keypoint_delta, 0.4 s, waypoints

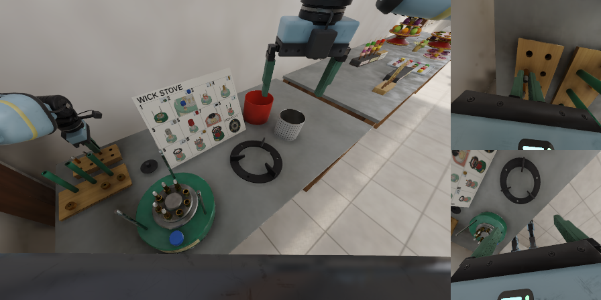R 149 171 315, 0 100 0, 100 0 -1, 110. L -549 486 412, -1 100 1, 53 1 -85, 11. Base. Camera 544, 0 77 64, 100 0 0

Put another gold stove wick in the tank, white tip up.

R500500500 L499493500497499505503499495 B500500500
